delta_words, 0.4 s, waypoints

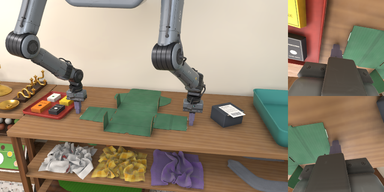R 250 672 1103, 0 100 0, 98 0 -18, 0. L -351 672 1213, -1 100 0, 98 1 -18, 0. Base. Camera 1544, 1 43 90, 100 -1 0

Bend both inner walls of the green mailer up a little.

R left 9 away 3 tipaway 0 L right 21 down 1 away 1 tipaway 0 B500500500
